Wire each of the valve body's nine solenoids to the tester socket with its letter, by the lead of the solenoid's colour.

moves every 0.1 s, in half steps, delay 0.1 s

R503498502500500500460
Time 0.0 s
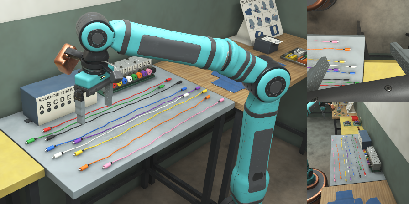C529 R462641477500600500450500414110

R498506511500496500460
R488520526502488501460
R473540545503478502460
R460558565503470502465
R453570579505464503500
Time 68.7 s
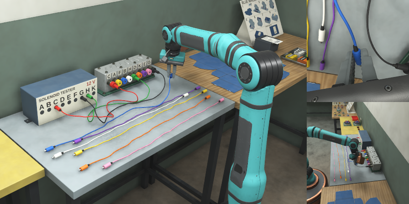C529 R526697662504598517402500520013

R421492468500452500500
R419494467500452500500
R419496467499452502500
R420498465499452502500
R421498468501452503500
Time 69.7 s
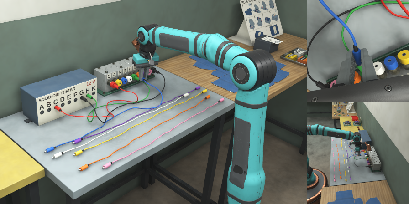C529 R492697649492599515413500451013

R438532496499460502500
R455536507499470502500
R476526508502482501500
hold
hold
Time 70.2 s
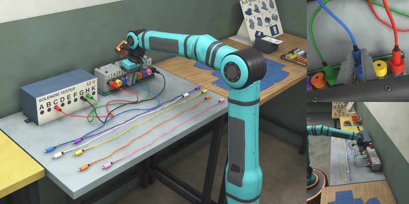C529 R480704649488599512429500429013

R501498498
R501498498500500500500
hold
hold
hold
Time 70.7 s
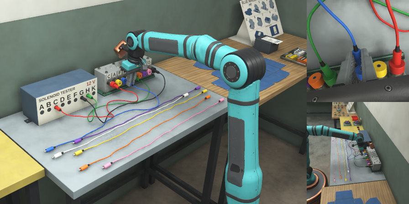C529 R480704649488599512430500428013

R496498502
R491498506
R486500510
R485498512
R487498513
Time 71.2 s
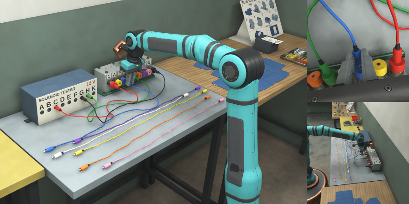C529 R478704650488599512430500429013

R487498513
R487498513
R484498514
hold
hold
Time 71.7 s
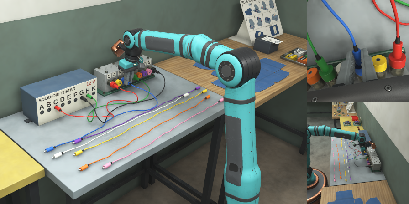C529 R476704652489599511430500429013

hold
hold
hold
hold
R491498506502498504500
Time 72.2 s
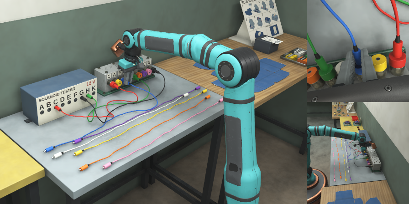C529 R476704652489599511430500429013

R495498504
R500498500
R502498497502500504500
hold
hold
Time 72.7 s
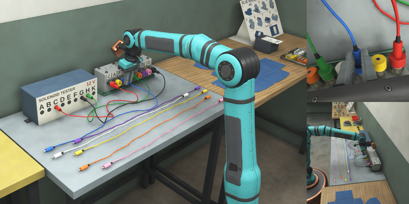C529 R476704653488599511431500428013

hold
hold
hold
R502498497500500500510
hold
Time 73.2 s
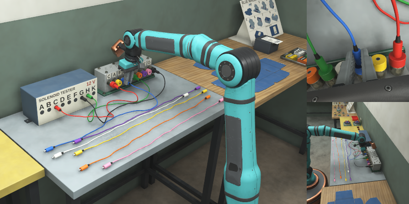C529 R476704653488599511430500428013

hold
hold
R501486491502496501500
R504464483502492501500
R496450459500482500500
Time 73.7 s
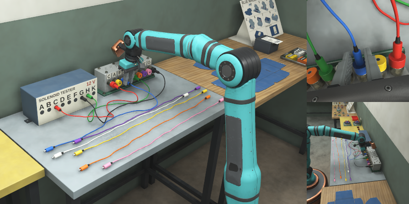C529 R476704652488599511431500428023

R477448425500472500500
R455460397500462500500
R439474380500456500500
R434486377500454500500
R430492376499454502500
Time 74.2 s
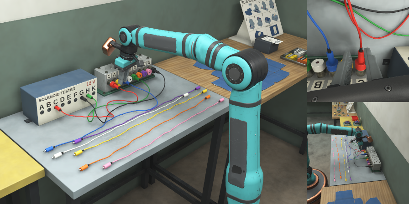C529 R470696635486599509450500414023

R430496376499456502500
R430498376499456502500
R429498373499454502500
R429496373499454502500
R428496375499454502500
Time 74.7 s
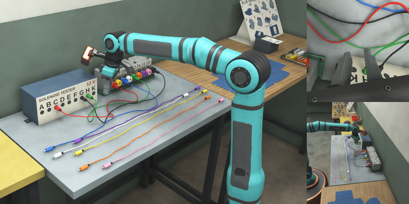C529 R455695609483599504481500402023

R428498375499454502500
R428498375497454501500
R428498375497454501500
R428498375498454499500
R428500375499456502500
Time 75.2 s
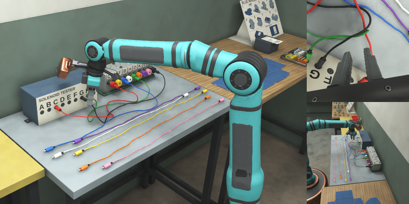C529 R439695580484599497518500402023

R430502376499456502500
R430508376499454502500
R431518379499454502500
R431528379499454502500
R436540382497456501500
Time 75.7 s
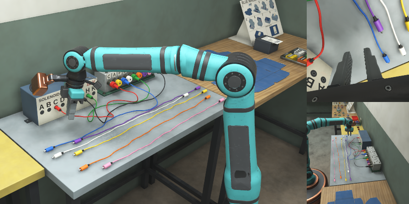C529 R424698554485599492549500413023

R438550386497456501500
R445552400497460501500
R457546420499466502500
R471532446499476502500
hold
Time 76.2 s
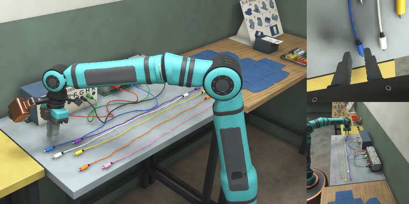C529 R413708535488599488571500429023

R495506490
hold
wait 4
R503496502
R505496503
hold
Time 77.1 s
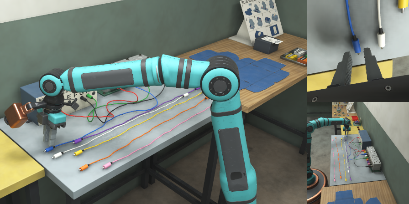C529 R412709533488598487572500431023

hold
hold
R502512504500502500500
R502526504
R502536504
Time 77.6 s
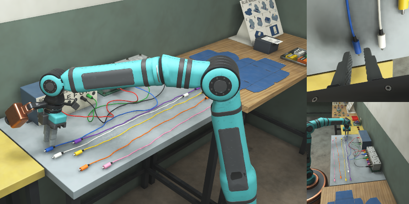C529 R413711534488598487571500430023

R502536501500502500500
R502528501
R503520499
hold
hold
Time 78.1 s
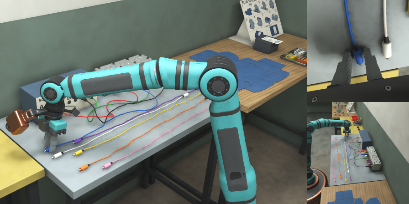C529 R413717534488598487571500429023

R502498501
R502498501500500500477
hold
hold
hold
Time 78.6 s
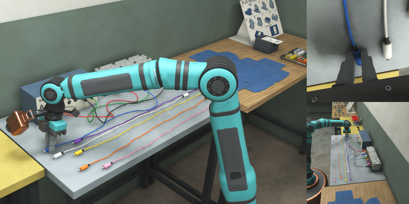C529 R413717534488598487571500429013

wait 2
R502476504500508500500
R505454508500518500500
R510432518500530500500
R515424529500540500500
R518426542502546501500
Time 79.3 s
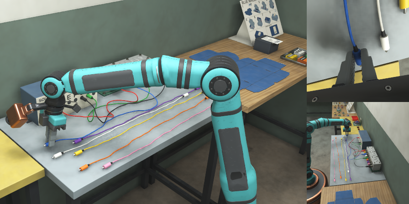C529 R413710536487598489562499422013

R520434551502548501500
R522446562502548501500
R527460570500548500500
R531470577500548500500
R533478578500546500500
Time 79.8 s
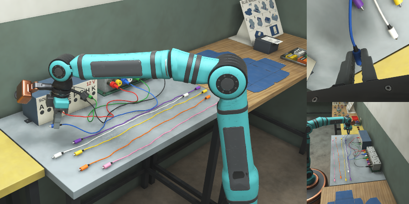C529 R417698547483598494531500405013

R532486580500546500500
R532490580503548499500
R532494580503548499500
R533494578503548499500
R532496580500548500500
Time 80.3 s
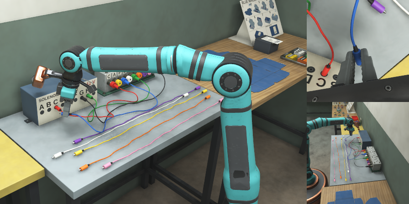C529 R423696564483599500497500400013

R533498581500548500500
R532500580500548500500
R532500580502548501500
R529502581503548499500
R526506581503548499500
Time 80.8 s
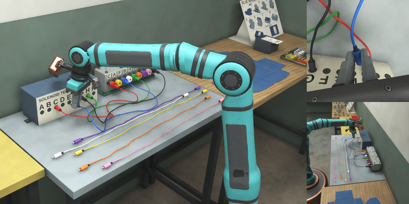C529 R429696581484598506462499407013

R520516580501546498500
R512524577500546500500
R501532560500538500500
R492536542502530501500
R490528522503518499500
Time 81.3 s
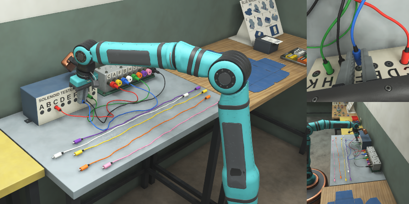C529 R432701597487599511435499424013

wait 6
R501498498
hold
hold
R498498503
R493498507
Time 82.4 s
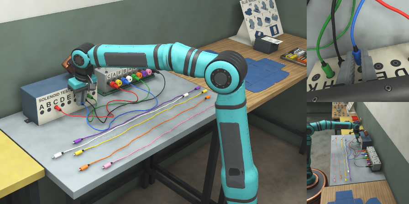C529 R430704599488598513430501428013

R488498511
R487498513
R486498515499500502500
R486498515499500502500
R486498515
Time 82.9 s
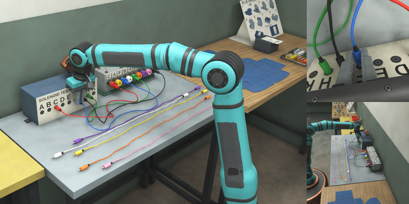C529 R428704601488599512430501428013

R486498515
hold
hold
hold
R496498502
R502498497
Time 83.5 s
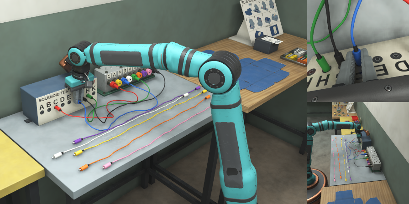C529 R427704602489599511430500428013

hold
R504498498
hold
hold
R504498498500500500510
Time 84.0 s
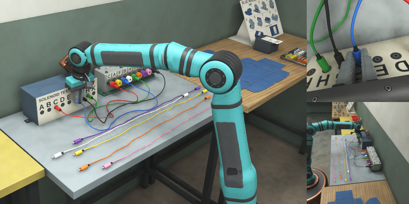C529 R427704602487598512430500428013

hold
hold
hold
R502488497500496500500
R507472493500488500500
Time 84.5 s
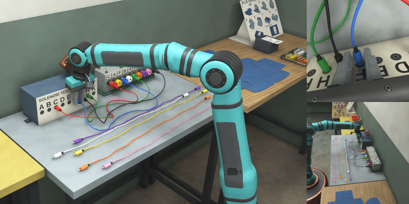C529 R427704602488598512430500428023

R510458480500476500500
R513456468500466500500
R515462455500458500500
R513472447500454500500
R511480443499454502500
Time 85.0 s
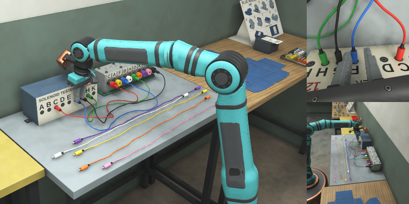C529 R430697595485599509450500414023

R509486439499454502500
R507492438499454502500
R507494438500452500500
R510496437500452500500
R510498437500454500500
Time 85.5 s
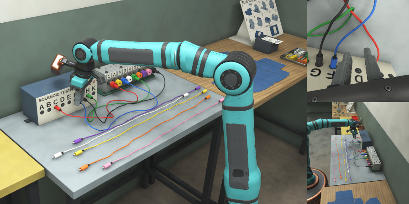C529 R431695583483598504479500402023

R507502438500454500500
R509504439500454500500
R509508439498454499500
R509510439497454501500
R507514441497454501500
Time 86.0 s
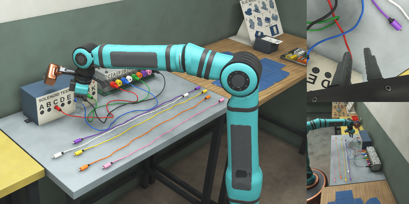C529 R433696570483599498513501401023

R509518442499452502500
R508522443500452500500
R510524444500454500500
R509530446498454499500
R509532449498454499500
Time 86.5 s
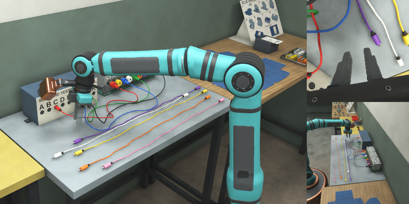C529 R434701558485599493546500411023

R509534453498454499500
R509534456500456500500
R508526465499466502500
R507514478499480502500
hold
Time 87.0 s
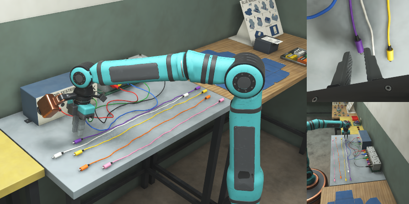C529 R435708549488599488571500429023

hold
hold
R502512501500502500500
R501526503500504500500
R502538501
R502536501
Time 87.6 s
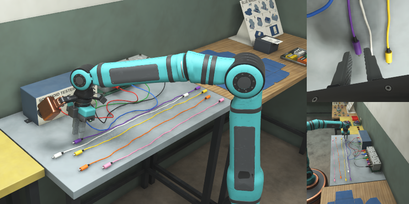C529 R436711548488598488571500430023

R504528500500502500500
R502518501
R502510501
hold
hold
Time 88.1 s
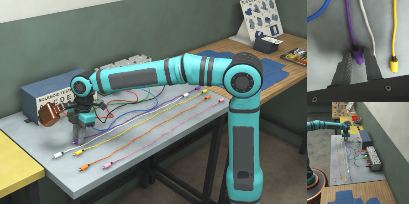C529 R435717549488598488570500429023

R503498499500500500477
hold
hold
hold
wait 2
R502476504500508500500
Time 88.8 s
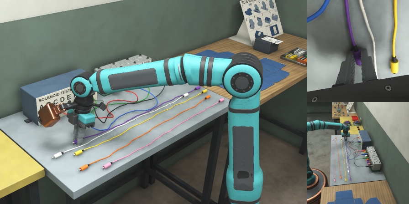C529 R435717549488598488570500429012

R502454511500518500500
R503436525500530500500
R503432540500540500500
R506436554500546500500
R508442562500548500500
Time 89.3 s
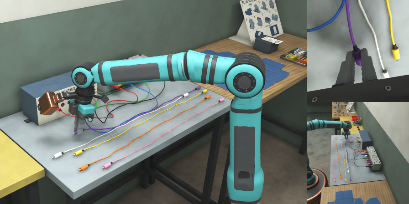C529 R436708553486598490556499417012

R510450569502548501500
R513458572502546501500
R517468577502546501500
R520476580500548500500
R522482581501548498500
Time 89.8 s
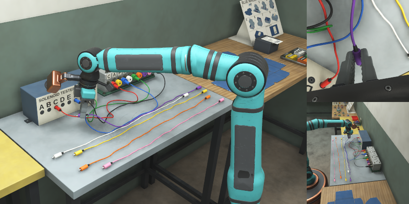C529 R438699568483598495525499403012

R524486580501548498500
R526490578503546499500
R527492579502548501500
R529494581502548501500
R529496581500548500500
